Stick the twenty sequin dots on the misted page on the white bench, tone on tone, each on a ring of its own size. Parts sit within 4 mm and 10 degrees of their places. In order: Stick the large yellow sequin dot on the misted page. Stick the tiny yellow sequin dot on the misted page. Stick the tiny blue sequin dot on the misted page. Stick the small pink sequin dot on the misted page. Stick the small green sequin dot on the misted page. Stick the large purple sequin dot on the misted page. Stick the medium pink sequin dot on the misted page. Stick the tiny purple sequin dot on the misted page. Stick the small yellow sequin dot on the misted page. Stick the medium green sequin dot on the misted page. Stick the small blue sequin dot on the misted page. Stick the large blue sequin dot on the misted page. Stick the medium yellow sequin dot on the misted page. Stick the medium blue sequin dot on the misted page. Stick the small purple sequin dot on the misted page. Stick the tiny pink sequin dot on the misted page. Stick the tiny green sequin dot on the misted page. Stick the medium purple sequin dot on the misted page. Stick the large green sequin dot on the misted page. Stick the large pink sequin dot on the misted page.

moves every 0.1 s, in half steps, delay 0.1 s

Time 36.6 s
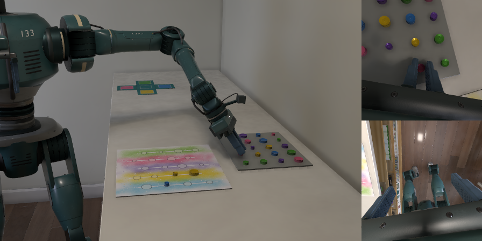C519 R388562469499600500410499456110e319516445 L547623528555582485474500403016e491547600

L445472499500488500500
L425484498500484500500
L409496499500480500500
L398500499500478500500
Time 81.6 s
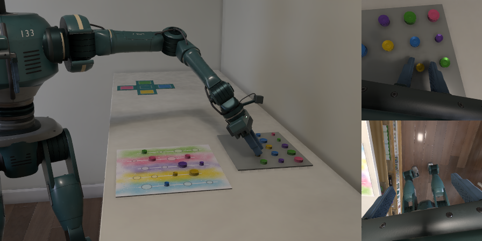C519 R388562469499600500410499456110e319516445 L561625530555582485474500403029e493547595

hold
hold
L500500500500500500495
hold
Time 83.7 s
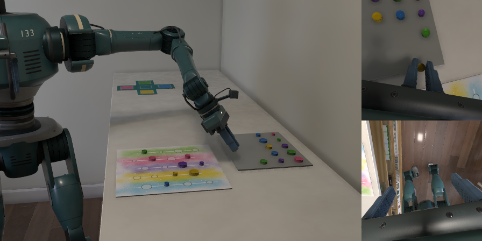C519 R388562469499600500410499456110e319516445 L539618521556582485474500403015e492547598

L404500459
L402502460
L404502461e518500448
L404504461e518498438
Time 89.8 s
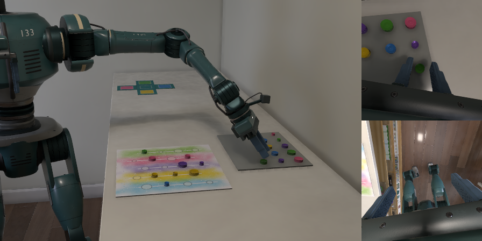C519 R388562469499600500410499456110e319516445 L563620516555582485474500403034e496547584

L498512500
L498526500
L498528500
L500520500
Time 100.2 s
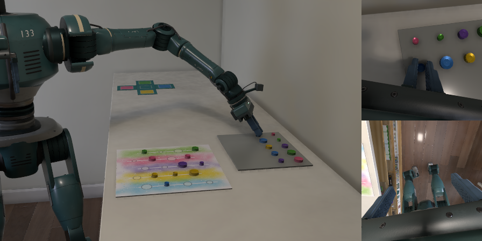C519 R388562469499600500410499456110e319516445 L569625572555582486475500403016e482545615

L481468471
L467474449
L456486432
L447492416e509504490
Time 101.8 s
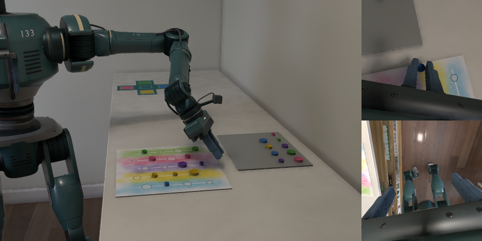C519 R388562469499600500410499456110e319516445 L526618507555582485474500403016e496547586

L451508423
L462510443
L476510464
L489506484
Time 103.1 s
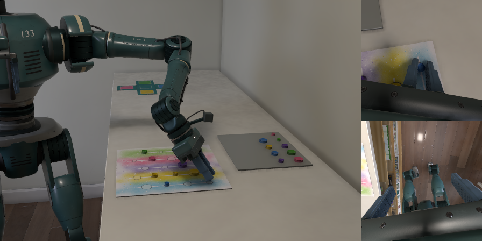C519 R388562469499600500410499456110e319517445 L520624487555582485474500403016e498551565

L500510500500500500508
L500504500
hold
L500496500
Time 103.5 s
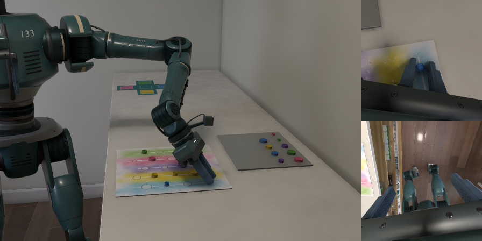C519 R388562469499600500410499456110e319517445 L520627487556582485474500403024e498552564

L500488500
L500478500
L500482500
hold
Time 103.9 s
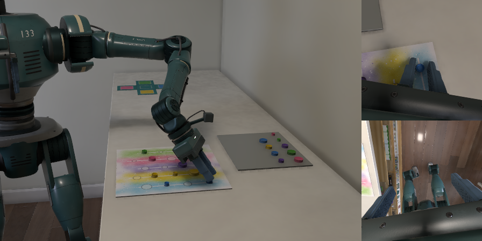C519 R388562469499600500410499456110e319517445 L520624487556582485474500403024e498551565

hold
L500500500500500500476
hold
hold
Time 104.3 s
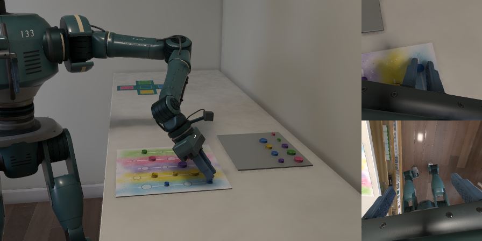C519 R388562469499600500410499456110e319517445 L520623487556582485474500403013e498551565

hold
L500502500
L500506500
L500510500
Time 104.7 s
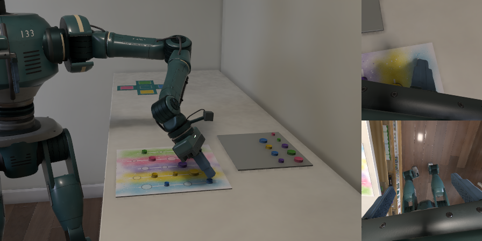C519 R388562469499600500410499456110e319517445 L520624487556582485474500403000e498551565

L500510500
L500510500
L500508500
hold
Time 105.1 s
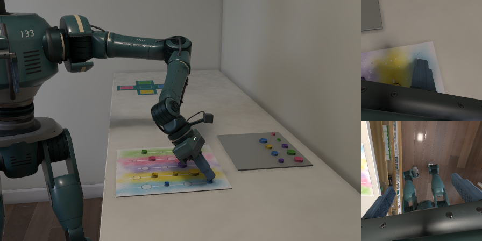C519 R388562469499600500410499455110e319517445 L520625487556581485474500403000e498551565

L500498500e500494502
L501484504e501488506
L509470515e501484520
L519468529500500500539
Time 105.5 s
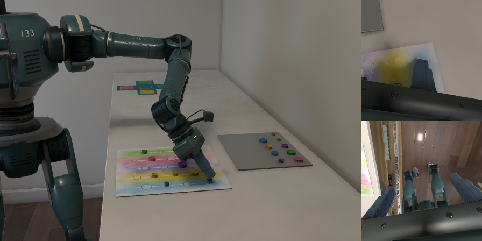C519 R388562469499600500410499456110e319516445 L521623488556582485474500403000e498550565

L535476549
L548486567
L558490581
L564492591
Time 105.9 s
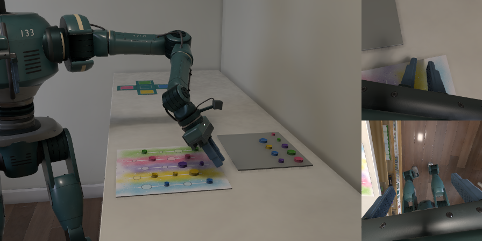C519 R388562469499600500410499456110e319516445 L529618499556582485474500403025e498548576

L565496595
L565496595
L564498593
L567498594
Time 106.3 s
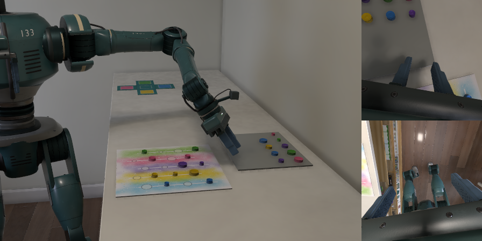C519 R388562469499600500410499456110e319516445 L543617519556582485474500403039e494547594

L565500595
L565502595
L564504593e480500536
L564504593e482504527
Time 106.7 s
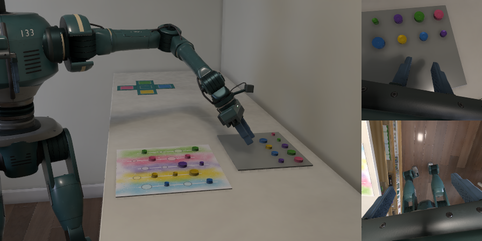C519 R388562469499600500410499456110e319516445 L557618538556582485474500403039e489546605

L559506585e487502518
L551506575e491500510
L538508557e494502503
L524508534e500504500
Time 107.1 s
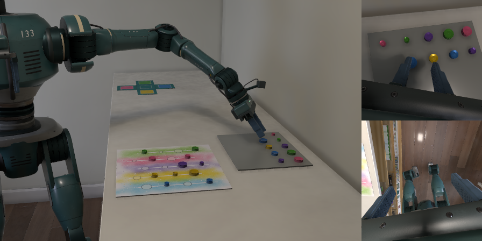C519 R388562469499600500410499455110e319516445 L569619555556582485474500403039e486546610

L513506516
hold
hold
hold
L500516500
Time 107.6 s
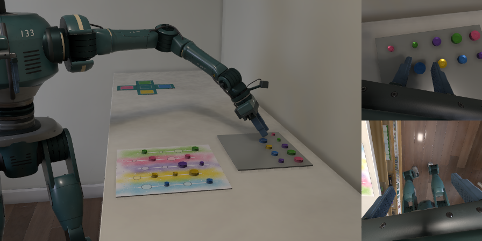C519 R388562469499600500410499456110e319516445 L571620558556581485474500403039e486546610

L500530500
L500528500
L500518500
L498510500
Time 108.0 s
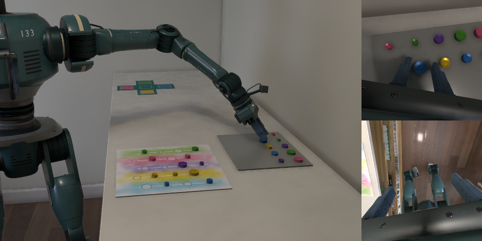C519 R388562469499600500410499456110e319516445 L571624558556581485474500403039e487546608

hold
hold
L500500500500500502495
hold
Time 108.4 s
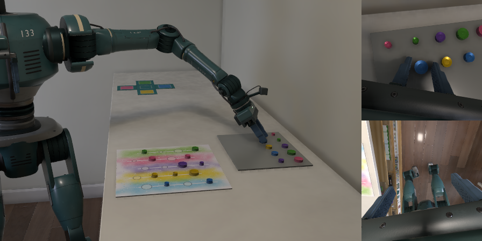C519 R388562469499600500410499456110e319516445 L571626558556581485474500403039e487546608

L502500500500500500500
hold
L500500500
L500500500500500500486
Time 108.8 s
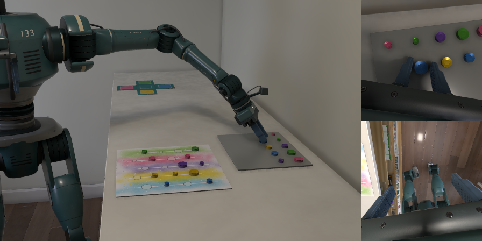C519 R388562469499600500410499456110e319516445 L571626558556582485474500403034e487546608

hold
hold
L500500500
L500498500
L500492500
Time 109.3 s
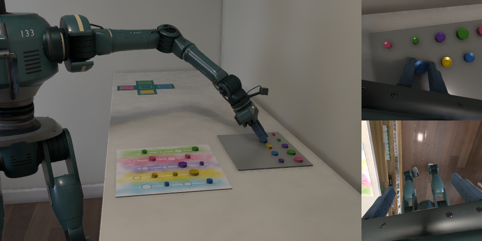C519 R388562469499600500410499456110e319516445 L571626558556582485474500403026e487546608

L498482498
L486472490
L472468478
L453476463
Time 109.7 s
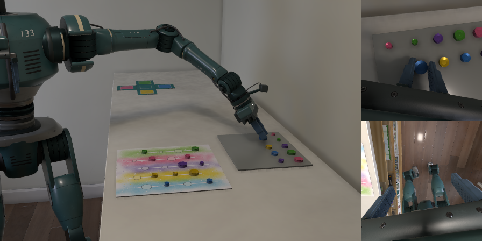C519 R388562469499600500410499456110e319516445 L570622558556582485474500403026e486546609

L436488448
L421494438
L413496431
L409498430
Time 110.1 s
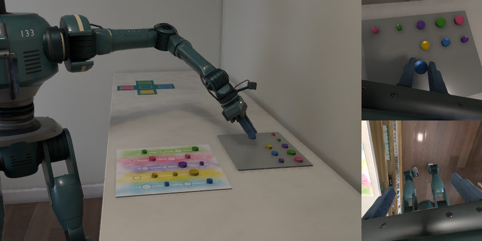C519 R388562469499600500410499456110e319516445 L557618548556582485474500403026e485545612

L409498428
L409498428
L409500428
L409500428
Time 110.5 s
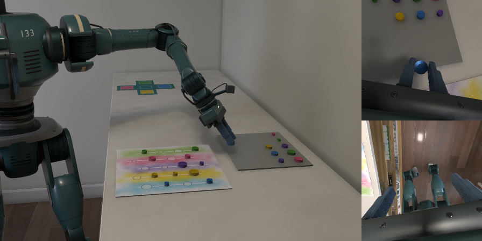C519 R388562469499600500410499456110e319516445 L538618533556582485474500403026e487545609

L409500428
L411502428
L409502428e533508419
L409502428e529506410
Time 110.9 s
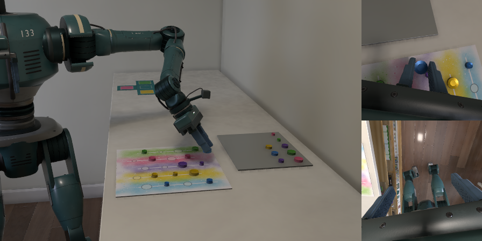C519 R388562469499600500410499456110e319516445 L518618518556582485474500403026e492547597

L409502428e526502400
L409506430
L409504430
L407506428500500502500
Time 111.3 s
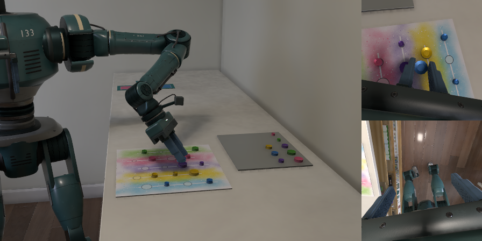C519 R388562469499600500410499456110e319516445 L499618504556582485474500403026e498548577

L409506428
L416508435e483516389
L428508443e477510400
L448508458
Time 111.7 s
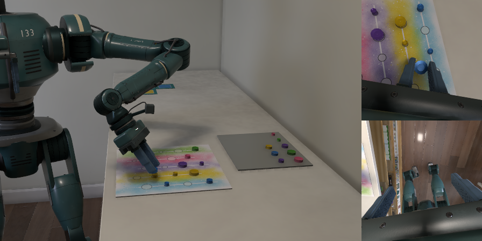C519 R388562469499600500410499456110e319516445 L480620489555582485474500403026e496552552

L465508473
L484506489
L495502497
hold
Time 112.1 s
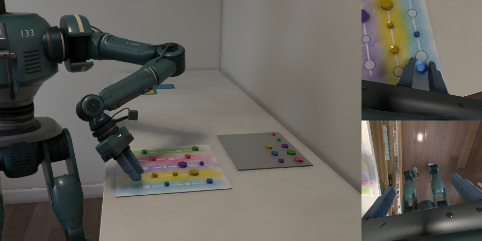C519 R388562469499600500410499455110e319516445 L471621483555582485474500403026e493554541

hold
L522508496
L541516493
L537520494
L520518497
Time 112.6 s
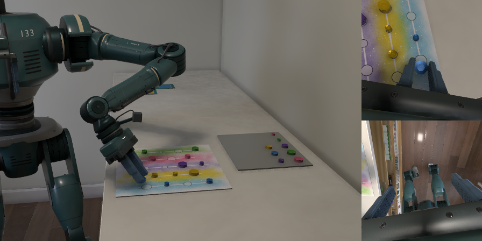C519 R388562469499600500410499456110e319516445 L476623482555582486474500403026e493554543

L506516497
L502514498500500500510
L500508500500500500508
hold
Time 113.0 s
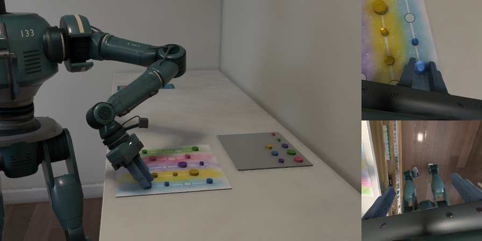C519 R388562469499600500410499456110e319516445 L478626482555582485474500403027e493555544

hold
L500498500
L500488500
L500478500500500500467
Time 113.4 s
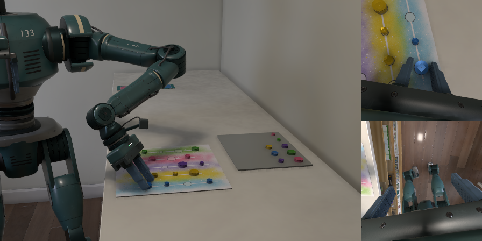C519 R388562469499600500410499456110e319516445 L478626482555582485474500403034e493555544

L500482500
hold
hold
hold
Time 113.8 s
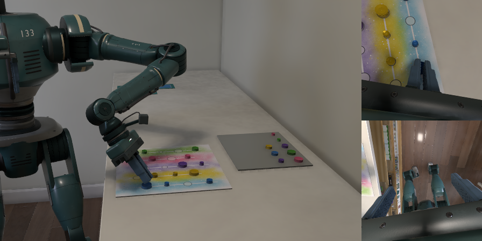C519 R388562469499600500410499456110e319516445 L478623482555582485474500403002e494554545

hold
hold
L500504500
L500510500
L500512500
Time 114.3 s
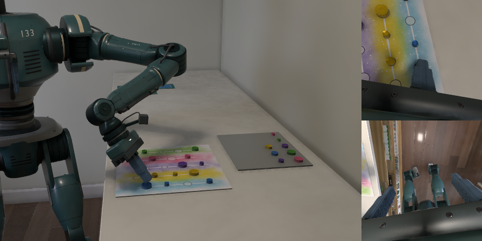C519 R388562469499600500410499456110e319516445 L478624482555582485474500403000e494554545

L500510500
L500508500
hold
L500498500
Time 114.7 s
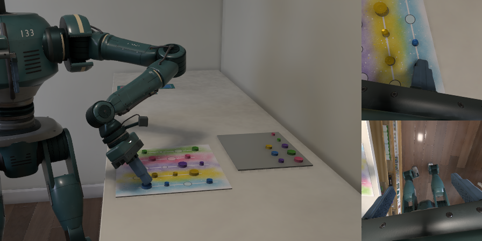C519 R388562469499600500410499455110e319516445 L478625482555582485474500403000e494555544

L502484502
L516472510
L530468519500500500534
L550476534e516478558
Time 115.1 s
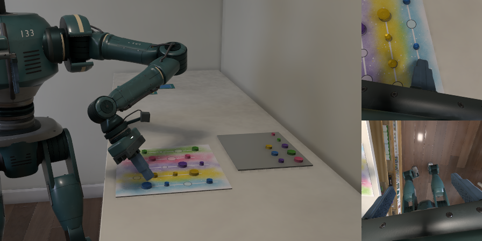C519 R388562469499600500410499456110e319516445 L479622482555582485474500403000e494553546

L569486547e518476580
L585492559
L592494566
L597494569
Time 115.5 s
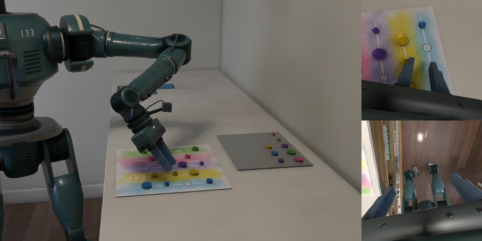C519 R388562469499600500410499456110e319516445 L496618493555582485474500403034e498549562

L596496567
L596496567
L596498567
L597498569
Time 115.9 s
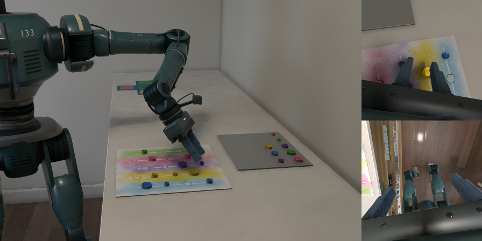C519 R388562469499600500410499456110e319516445 L513617505555582485474500403034e496548583

L597500569
L596500567
L594500567
L594502567
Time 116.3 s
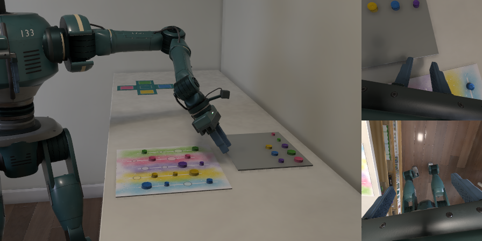C519 R388562469499600500410499456110e319516445 L537617521555582485474500403034e492547597

L594502567
L596504567
L594504565
L585506561
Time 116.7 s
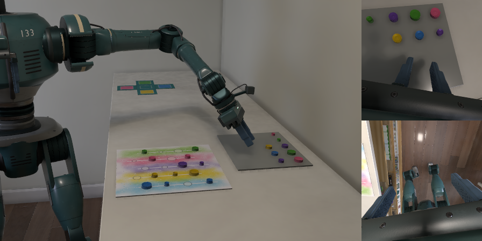C519 R388562469499600500410499456110e319516445 L557618535555582485474500403034e490546603

L576506552
L557506537
L537506524
L516506511
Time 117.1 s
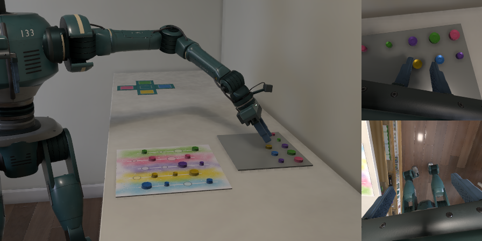C519 R388562469499600500410499456110e319516445 L572619544555582485474500403034e491546601

hold
L500500500
hold
L500502500
L500514500
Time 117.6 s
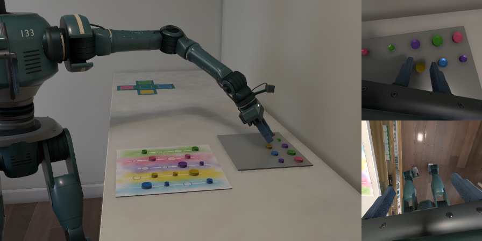C519 R388562469499600500410499456110e319516445 L573620545555582485474500403034e491546601

L502526498
L502526498
L500520498
L500510500
